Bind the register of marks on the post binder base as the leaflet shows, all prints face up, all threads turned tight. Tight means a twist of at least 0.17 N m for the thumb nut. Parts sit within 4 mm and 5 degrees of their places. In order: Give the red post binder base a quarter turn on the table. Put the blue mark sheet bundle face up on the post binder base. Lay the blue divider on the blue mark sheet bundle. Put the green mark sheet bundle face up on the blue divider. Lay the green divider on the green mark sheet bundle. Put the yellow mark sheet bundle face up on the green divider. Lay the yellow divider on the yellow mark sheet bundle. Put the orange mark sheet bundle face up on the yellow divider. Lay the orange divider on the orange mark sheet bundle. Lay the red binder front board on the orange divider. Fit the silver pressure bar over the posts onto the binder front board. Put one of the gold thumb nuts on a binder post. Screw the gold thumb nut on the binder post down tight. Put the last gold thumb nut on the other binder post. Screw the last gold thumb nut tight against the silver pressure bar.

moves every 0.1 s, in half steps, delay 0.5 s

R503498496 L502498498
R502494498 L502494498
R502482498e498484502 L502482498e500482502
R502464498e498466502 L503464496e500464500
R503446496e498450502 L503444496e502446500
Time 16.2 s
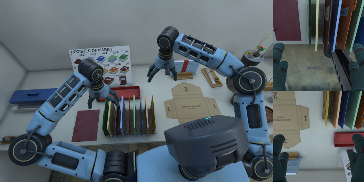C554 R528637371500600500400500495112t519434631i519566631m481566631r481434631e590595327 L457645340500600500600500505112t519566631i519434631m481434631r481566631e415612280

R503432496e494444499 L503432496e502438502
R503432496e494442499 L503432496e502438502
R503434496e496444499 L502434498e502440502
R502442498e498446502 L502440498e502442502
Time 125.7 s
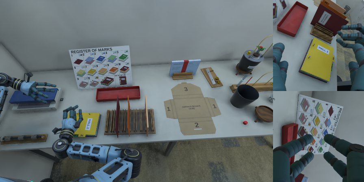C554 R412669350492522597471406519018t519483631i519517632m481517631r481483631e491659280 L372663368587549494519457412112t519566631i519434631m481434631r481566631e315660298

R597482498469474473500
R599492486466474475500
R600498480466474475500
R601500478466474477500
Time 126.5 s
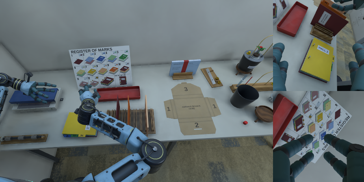C554 R437656365476550583436427525018t519483631i519517632m481517631r481483631e513630273 L372663368587549494519457412112t519566631i519434631m481434631r481566631e315660298

R597504477464474474500
R597502477464472474500
R597502477464472474500
R597504477464472474500
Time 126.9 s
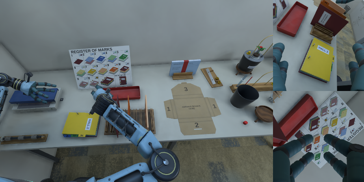C554 R453657362474568569423442527018t519483631i519517632m481517631r481483631e518622265 L372663368587549494519457412112t519566631i519434631m481434631r481566631e315660298

R595504477464474474500
R595504477464474474500
R595504477464474474500e489492534
R597506477465474472500e488488536
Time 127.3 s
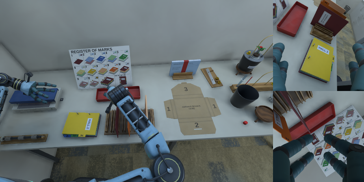C554 R470658358475583551412459524018t519483631i519517632m481517631r481483631e518620263 L372663368587549494519457412112t519566631i519434631m481434631r481566631e315660298

R597508477465474472500
R597514477465474472500
R590524478467476473500
R569554484474482478500
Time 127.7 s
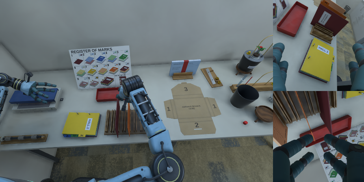C554 R486658355481593531405475517018t519483631i519517632m481517631r481483631e517619266 L372663368587549494519457412112t519566631i519434631m481434631r481566631e315660298

R543576489483488484500
R520568492489494492500
hold
hold
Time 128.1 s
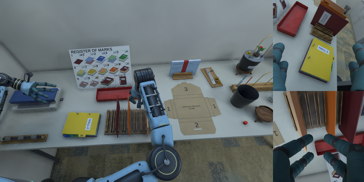C554 R502660352492599511401491505018t519483631i519517632m481517631r481483631e515618271 L372663368587549494519457412112t519566631i519434631m481434631r481566631e315660298

R498502498500500498500
hold
hold
hold
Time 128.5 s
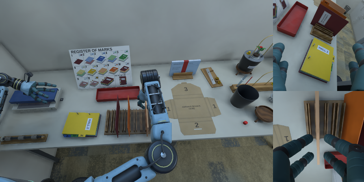C554 R510670350499600501400499498018t519483631i519517632m481517631r481483631e514620273 L372663368587549494519457412112t519566631i519434631m481434631r481566631e315660298

hold
R496498497
R495498497
hold
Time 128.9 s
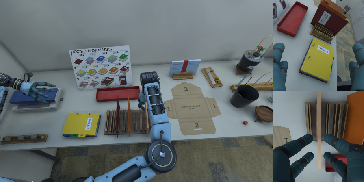C554 R510671350500600500400500498018t519483631i519517632m481517631r481483631e514620273 L372663368587549494519457412112t519566631i519434631m481434631r481566631e315660298

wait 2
R498522498
R498544498
R498558498
R498558500
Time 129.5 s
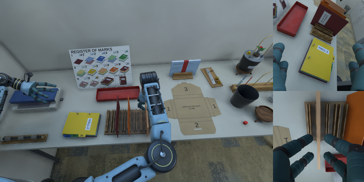C554 R509671350500600500400500498018t519483631i519517632m481517631r481483631e514620273 L372663368587549494519457412112t519566631i519434631m481434631r481566631e315660298

R498550498
R498542498
R498526498
hold
hold
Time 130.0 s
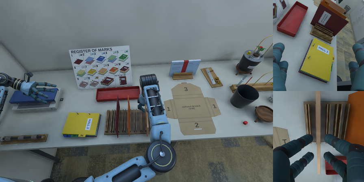C554 R509678350500600500400500498018t519483631i519517632m481517631r481483631e514623273 L372663368587549494519457412112t519566631i519434631m481434631r481566631e315660298

R498500498t500505500i500494500m500495500r500504501
hold
Rt500505500i500494500m500495500r500505500
Rt500505500i500494500m500494500r500506500
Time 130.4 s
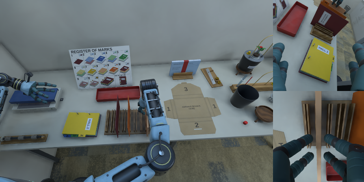C554 R509685350500600500400500498018t519483631i519517632m481517631r481483631e514624273 L372663368587549494519457412112t519566631i519434631m481434631r481566631e315660298

Rt500505500i500494500m500495500r500506500
Rt500501500i500499500m500495500r500506500
Rt500507497i500489495m500490496r500510496
Rt500519490i500470482m500472483r500527483
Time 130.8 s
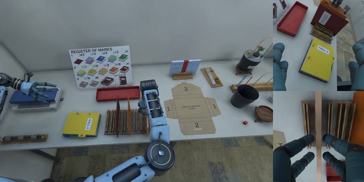C554 R510685350500600500400500498009t519487631i519513632m481514631r481486632e514624273 L372663368587549494519457412112t519566631i519434631m481434631r481566631e315660298

Rt500529481i500458466m500459467r500540467
Rt500531478i500456461m500457462r500542462
Rt500530479
Rr500541463
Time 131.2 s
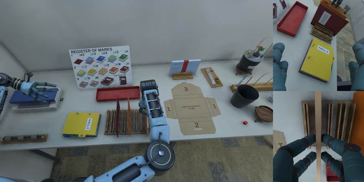C554 R509685350500600500400500498005t519490632i519511632m481511632r481490632e514624273 L372663368587549494519457412112t519566631i519434631m481434631r481566631e315660298

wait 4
R496496497
hold
hold
R498496498
hold
hold
R498462498
R498428502502500500500
